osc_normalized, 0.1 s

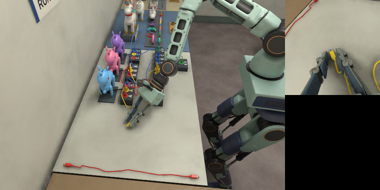R 572 244 30, 48 52 -71, 73 -69 0, 24. Base. Camera 419 800 749, 13 -70 -70, -98 -19 1

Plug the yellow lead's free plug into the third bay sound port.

[0.001, 0.000, -0.015, 0.000, 0.000, 0.000, 0.65, 0.000, 0.000, 0.000]
